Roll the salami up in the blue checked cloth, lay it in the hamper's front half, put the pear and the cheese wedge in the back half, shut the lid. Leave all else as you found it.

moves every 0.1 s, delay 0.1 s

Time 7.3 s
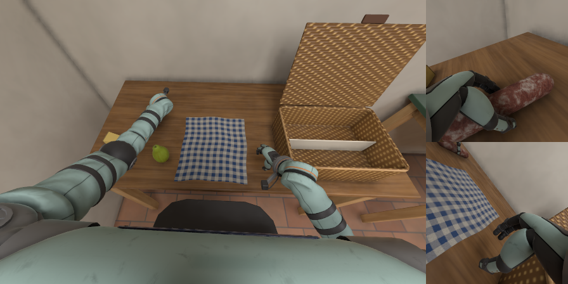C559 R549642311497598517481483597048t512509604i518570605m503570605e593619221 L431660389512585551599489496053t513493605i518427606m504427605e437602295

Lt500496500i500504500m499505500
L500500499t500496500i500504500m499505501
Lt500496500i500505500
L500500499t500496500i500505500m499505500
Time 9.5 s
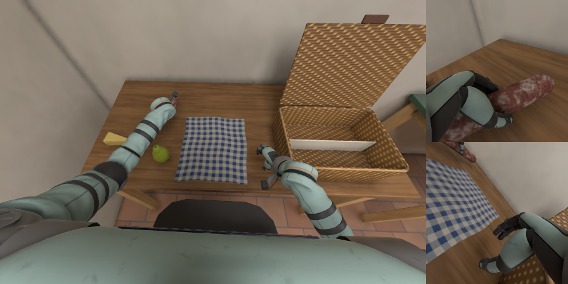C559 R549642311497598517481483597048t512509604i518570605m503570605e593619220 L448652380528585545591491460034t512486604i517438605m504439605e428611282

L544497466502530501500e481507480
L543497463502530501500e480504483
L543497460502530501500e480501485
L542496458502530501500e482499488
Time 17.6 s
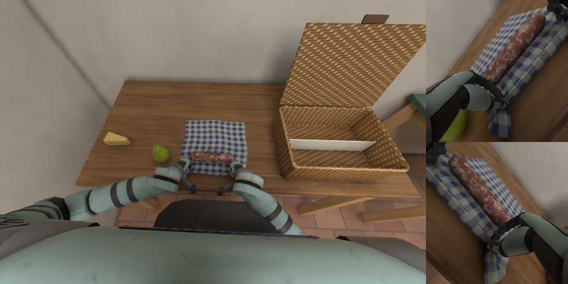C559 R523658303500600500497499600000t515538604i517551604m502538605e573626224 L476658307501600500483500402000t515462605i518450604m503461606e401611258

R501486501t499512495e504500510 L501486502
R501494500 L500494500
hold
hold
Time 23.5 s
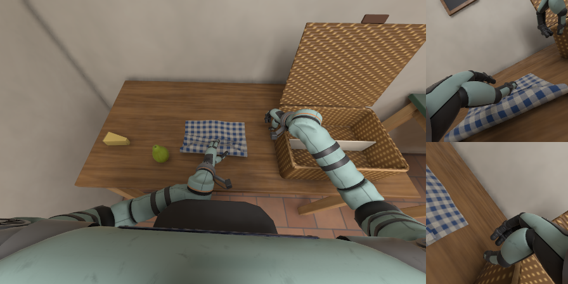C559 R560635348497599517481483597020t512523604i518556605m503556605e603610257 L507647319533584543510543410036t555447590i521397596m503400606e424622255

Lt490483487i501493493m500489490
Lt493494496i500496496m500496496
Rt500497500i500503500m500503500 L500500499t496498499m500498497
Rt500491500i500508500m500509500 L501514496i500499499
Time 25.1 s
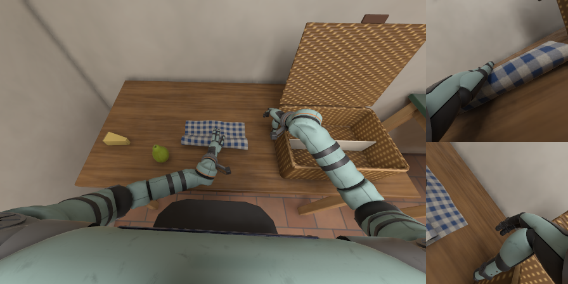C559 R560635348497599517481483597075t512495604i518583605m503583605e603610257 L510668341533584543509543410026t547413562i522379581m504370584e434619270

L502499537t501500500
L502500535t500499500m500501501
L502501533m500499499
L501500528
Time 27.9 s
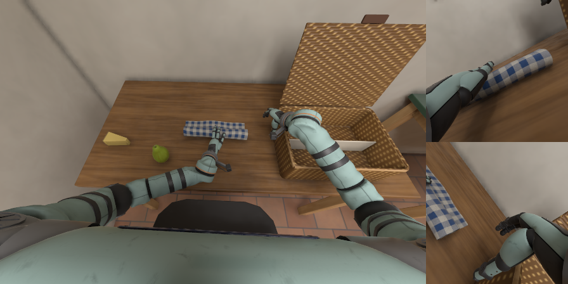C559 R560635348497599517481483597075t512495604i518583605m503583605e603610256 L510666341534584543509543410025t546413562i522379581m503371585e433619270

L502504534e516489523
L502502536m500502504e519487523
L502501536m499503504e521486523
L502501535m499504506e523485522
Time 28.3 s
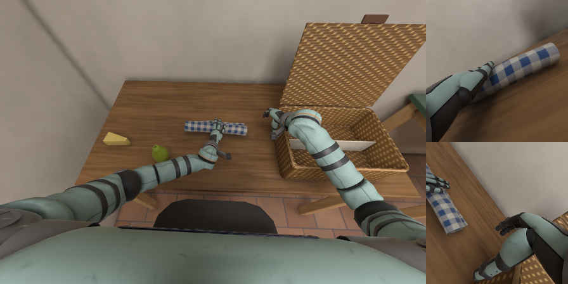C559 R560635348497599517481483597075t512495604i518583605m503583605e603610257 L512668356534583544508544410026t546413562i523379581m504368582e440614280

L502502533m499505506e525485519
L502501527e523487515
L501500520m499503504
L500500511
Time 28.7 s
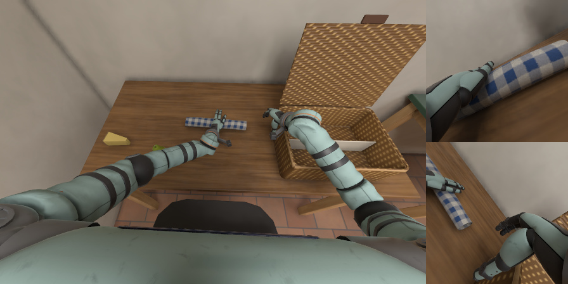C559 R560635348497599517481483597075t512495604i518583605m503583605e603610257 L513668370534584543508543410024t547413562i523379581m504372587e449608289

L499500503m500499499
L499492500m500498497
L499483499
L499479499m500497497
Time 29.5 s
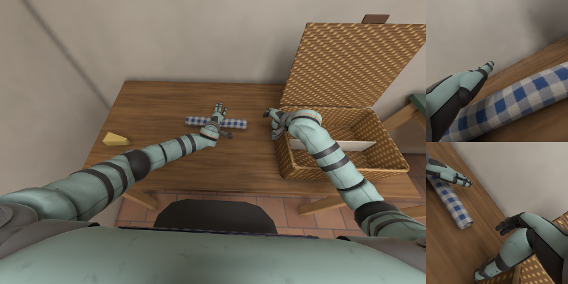C559 R560635348497599517481483597075t512495604i518583605m503583605e603610256 L513660373534584543508543410025t547413562i523379581m503371586e446606290

hold
L497498499
L485492495499501502500e480498502
L471486491498503505500e460495503
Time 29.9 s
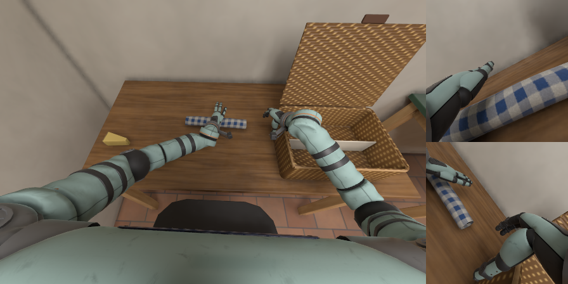C559 R560635348497599517481483597075t512495604i518583605m503583605e603610256 L512660373534584543508543410025t547413562i523379581m503371585e445606290

L459481487496506507500e446490503
R496498500 L451477484495507508500e439483502
R484499505500502500500 L447475483495507508500e438475501
R471502510500504500500 L446475483495507509500e442468500
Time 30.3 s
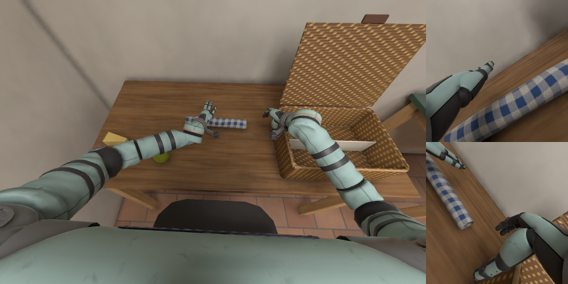C559 R559635348497599517481483597075t512495604i518583605m503583605e603610256 L496652368528589536498538408025t547413562i523379581m503371585e423602291

R459504516499506500500 L446475484495507509500e446462498
R451504520499508500500 L446475484495507509500e450457496
R446504521499508500500 L446476483494507509500e454454493
R445504521499508500500e451498531 L447476483494507509500e459451490
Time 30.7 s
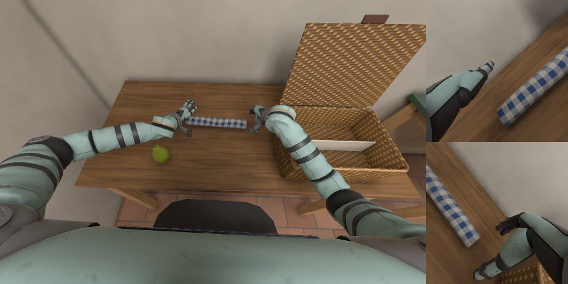C559 R543637355498599515490485598075t512495604i518583605m503583605e587614266 L473642360519594528484531406025t547413562i523379581m503371585e399587289

R445503521499508500500e461485537 L450476484495507508500e465451487
R447504520499508500500e469474542 L455477485495506508500e472454486
R451505520499508500500e466473537 L465482488496505507500e481464488
R458507518499507501500e460478526 L477488492497503504500e488476492
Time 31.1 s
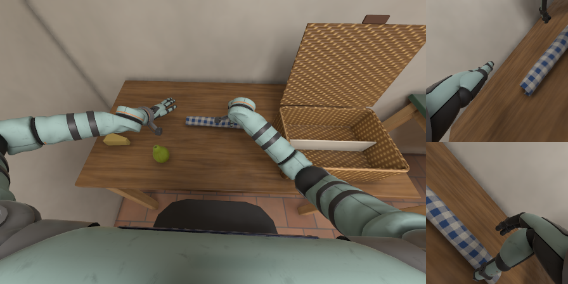C559 R519640364501599513502487599075t512495604i518583605m503583605e570609281 L451633353509598519471521407025t547413562i523379581m503371585e384566284

R472512512500504501500 L488493496
R487514505
R497509501501501501500 L501498499500500501500
hold
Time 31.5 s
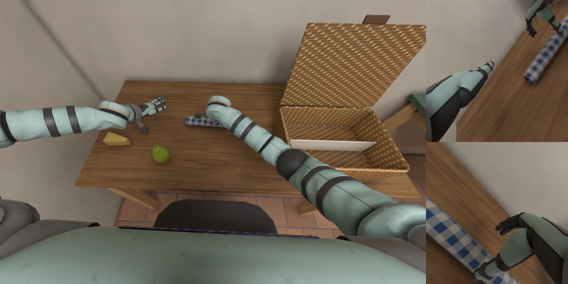C559 R506645370501599512509488599075t512495604i518583605m503583605e557602288 L444630351507598516468518407025t547413562i523379581m503371585e381560281

R502499498500500500500 L502498498
hold
hold
hold
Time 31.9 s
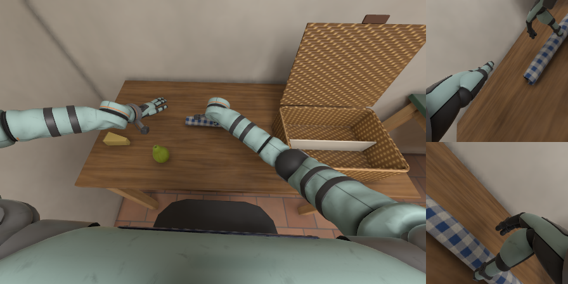C559 R506646370501599512509488599075t512495604i518583605m503583605e556602288 L444630351506598516468518407025t547413562i523379581m503371585e381560281

hold
R502498499 L502498499
R503498500
L502498499
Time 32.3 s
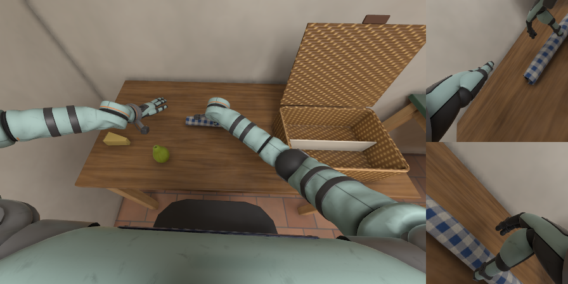C559 R506646370501599512509488599075t512495604i518583605m503583605e557602288 L444630351506598516468517407025t547413562i523379581m503371585e381560281

hold
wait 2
Lt509506504i499504505m500502503
Lt519527517i498513513m500511510
Lt512553533i496522518m500522516
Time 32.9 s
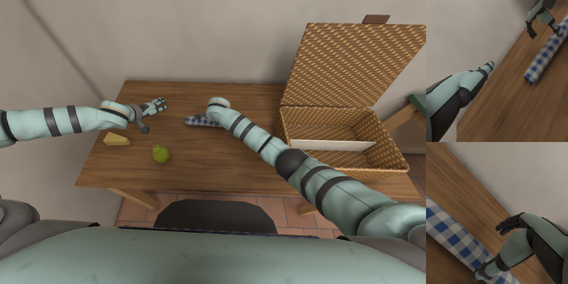C559 R506646370501599512509488599075t512495604i518583605m503583605e557602288 L445630351506598516468517407025t548414563i522380582m503371585e381560281

Lt483572538i496522516m500532516
Lt451573526i497520511m500528510
Lt454550510
Lt472527499
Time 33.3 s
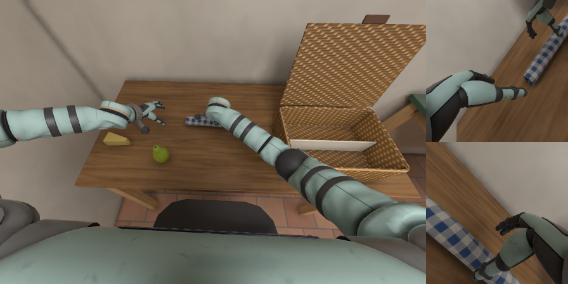C559 R506646370501599512509488599075t512495604i518583605m503583605e556602288 L445630351506598516468517407067t543484604i518405602m504403604e381560281

Lt488511497i500502501
R501500498t500503500i500496500m500497500
R502509498500498500500t500505500i500494500m500495500
R502518498500497500500i500494500m500495500
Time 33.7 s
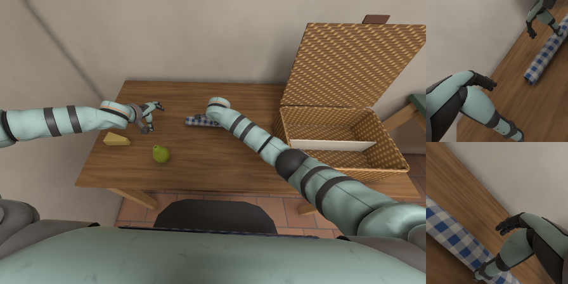C559 R506646370501599512509488599074t512496605i518582605m503583605e557602288 L445630351506598516468517407080t514510603i518411604m504410605e381560281

R502522499500497501500t500504500i500494500m500495500
R502522499500497501500t500504500i500494500m500495500
R502518499t500504500i500494500m500495500
R501513498t500504500i500494500m500495500
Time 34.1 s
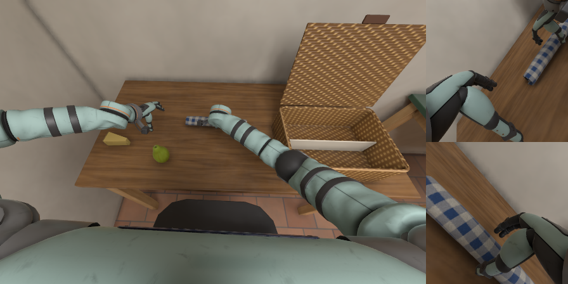C559 R507656370500599512505488599061t512501605i518574605m503576605e556603288 L445630351506598516468517407080t513511603i518411604m504410605e381560281

R501506498t500504500i500495500m500495500
R501501499t500504500i500495500m500495500
Rt500504500i500495500m500495500
Rt500504500i500495500m500495500
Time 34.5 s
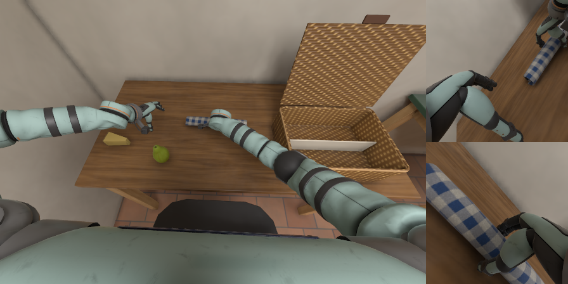C559 R507660370500599512504488599050t512506605i518567605m503570605e555603287 L445630351506598516468517407080t513511603i518411604m504410605e381560281

Rt500504500i500495500m500495500
Rt500505500i500495500m500495500
Ri500495500m500495500
Rt500505500i500495500m500495500
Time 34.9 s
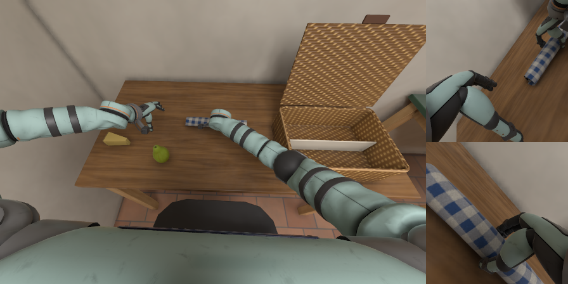C559 R507660370500599512504488599042t512509605i518563605m504564605e555603288 L445630351506598516468517407080t513511603i518411604m504410605e381560281

Rt500501500i500497500m500495500
Ri500499500m500494500
Rt500500499m500493499
Rt500501500m500493499
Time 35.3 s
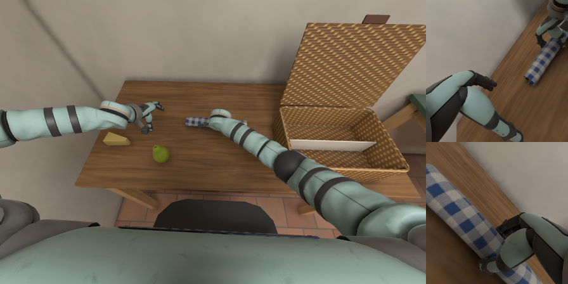C559 R507660370500599512504488599041t513507605i518562606m503561606e555603288 L445630351506598516468517407080t513511603i518411604m504410605e381560281

Rt500508500i499494499m500496499
Rt501517499i499489498m500494498
Rt501524497i499485496m500492497
Rt501524496
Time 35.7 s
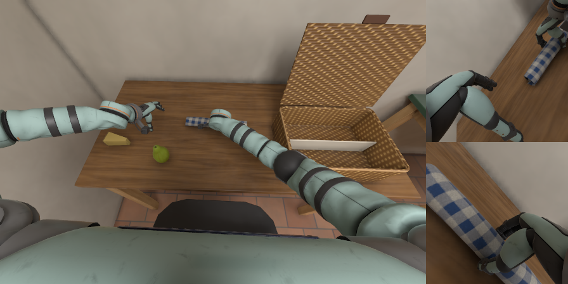C559 R507660370500599512504488599040t513507605i517560606m503559606e555603288 L445630351506598516468517407080t513511603i518411604m504410605e381560281

hold
Rt501524496i500485496m501491497
Rt501524496
hold
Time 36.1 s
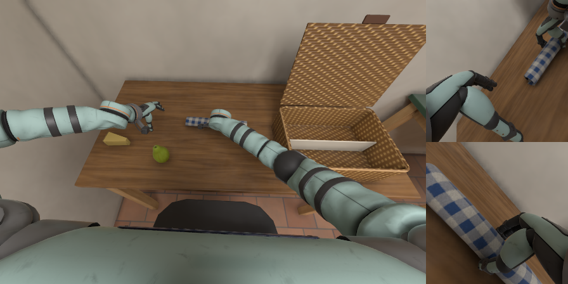C559 R507660370500599512504488599039t513508604i518560606m503559606e555603287 L445630351506598516468517407080t513511603i518411604m504410605e381560281

hold
R501496499
R501486499
R501473498t502525496e508498503
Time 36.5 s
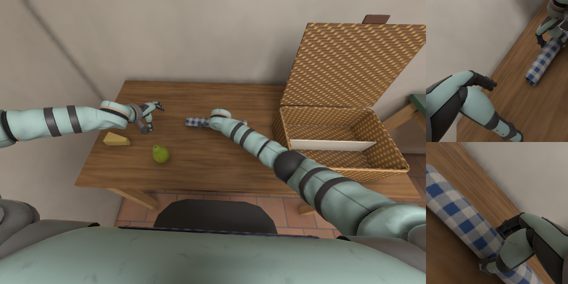C559 R507659370500599512505488599040t512507604i518560606m504559606e555603287 L445630351506598516468517407080t513511603i518411604m504410605e381560281

R503457498e511497504
R505443497m500490497e511497504
R514438493499500500500e517496505
R523440489498500500500e528490509
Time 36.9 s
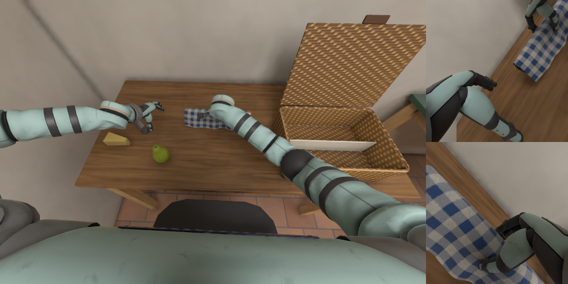C559 R508639369500599512504488599040t513507604i518560606m503559606e560603288 L445630351506598516468517407080t513511603i518411604m504410605e381560281

R532446484498500500500e533492506
R541452481497500500500e531498498
R548461478496500500500e530503491
R552467476496501499500e531503487
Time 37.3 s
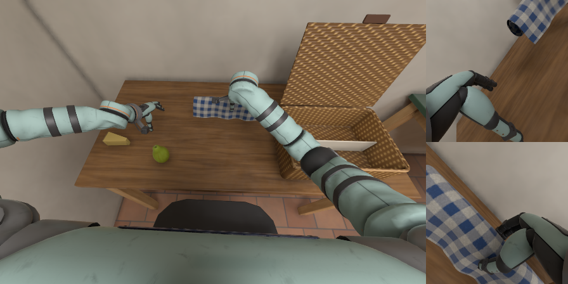C559 R523617362499600509504491600040t513507604i518560606m503559606e574601289 L444630351506598516468517407080t513511603i518411604m504410605e381560281

R554473474496501499500e533503485
R556477474496500500500
R558482474496500500500e540498480
R559485473496500499500e544493477
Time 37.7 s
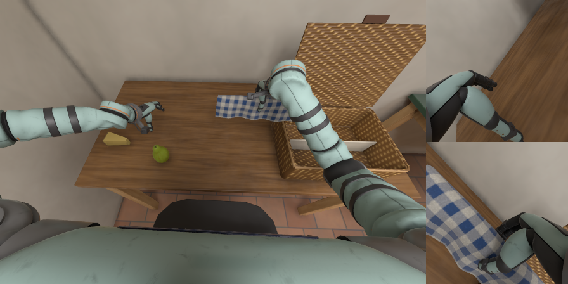C559 R547607351499600504504496600040t513508604i518560606m503559606e588602282 L444630351506598516468517407080t513511603i518411604m504410605e381560281

R559489472496500499500e543492473
R559492472495501500500e540492469
R560495473495501500500e536493465
R560498473495500500500e532493461
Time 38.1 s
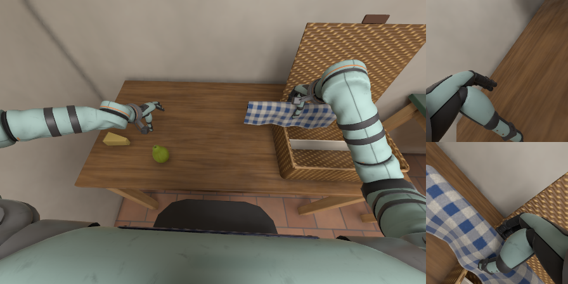C559 R572603340500600498504502600040t513508604i518560606m503559606e607600270 L444630351506598516468517407080t513511603i518411604m504410605e380560281

R559501472496500500500e527494459
R559503472496500500500e522496459
R559505473496501500500e516497461
R558507473496501499500e511498464
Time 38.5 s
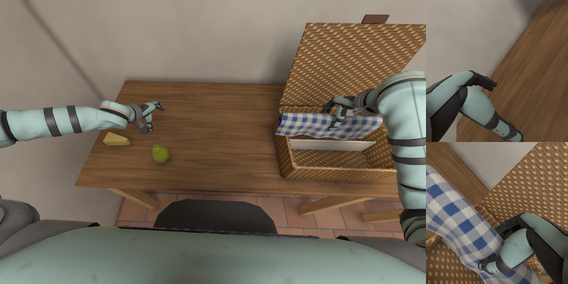C559 R598604328499600493504507600040t513508604i518560606m503559606e618598252 L444630351506598516468517407080t513511603i518411604m504410605e380560281

R555512474496500499500e505502468
R548518477496500500500e499506474
R531521485497501500500
R514521493
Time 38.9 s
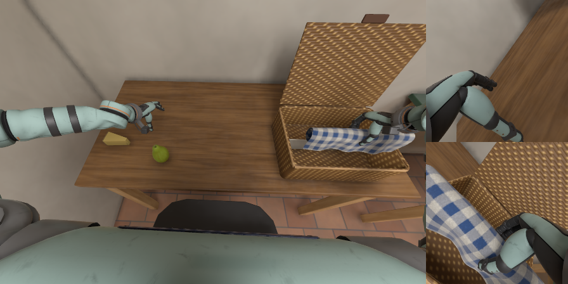C559 R620611318499599488503512599039t513508604i518560606m503559606e620599237 L444630352506598516468517407080t513511603i518411604m504410605e380560282

R504513497
hold
hold
hold
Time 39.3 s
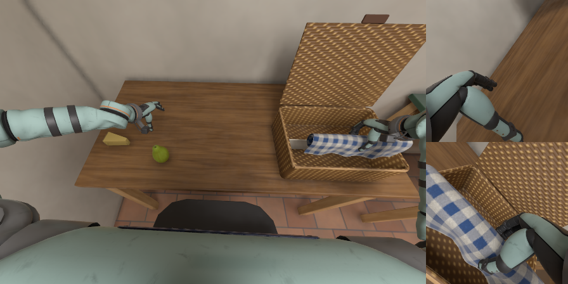C559 R622616317499599487504513599039t513508604i518560606m503559606e618602234 L444630351506598516468517407080t513511603i518411604m504410605e380560281

hold
hold
R499498499
hold
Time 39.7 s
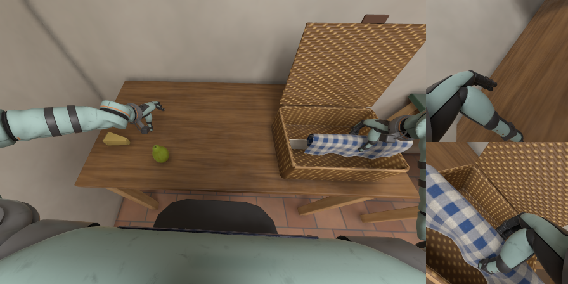C559 R622616317500599487504513599039t513508604i518560606m503559606e618602235 L444630352506598516468517407080t513511603i518411604m504410605e380560281

hold
R499497499
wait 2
R499498499
R499507500
